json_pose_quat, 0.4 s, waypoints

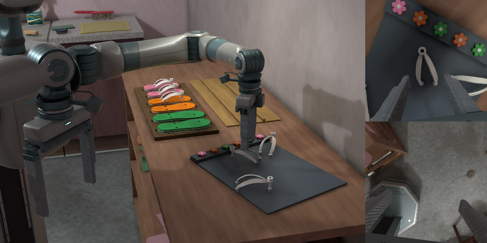R 473 -291 250, 0 0 -100, 0 -100 0, 128. L 558 430 79, 0 0 -100, -11 99 0, 61. Base. Camera 1112 -925 753, -47 80 -38, 87 49 -3
{"right": {"position": [0.473, -0.291, 0.250], "rotation": [0.000, -1.000, 0.000, 0.001], "gripper": 0.128}, "left": {"position": [0.558, 0.430, 0.079], "rotation": [0.001, 0.053, -0.999, 0.001], "gripper": 0.061}, "base": [0.000, 0.000, 0.000]}

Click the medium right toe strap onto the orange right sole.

{"right": {"position": [0.474, -0.291, 0.250]}, "left": {"position": [0.558, 0.430, 0.033], "rotation": [0.000, 0.053, -0.999, 0.001]}}
